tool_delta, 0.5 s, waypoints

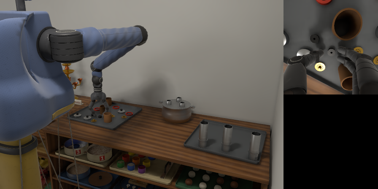R -316 789 1873, 0 100 1, 100 0 9, 42, tips 0 -33 176, 15 31 178, -15 32 178. Base. Camera 823, 0 32 95, 100 1 0

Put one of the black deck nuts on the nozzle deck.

R500500508500500500485t500507500i500492500m500492500 B500500500
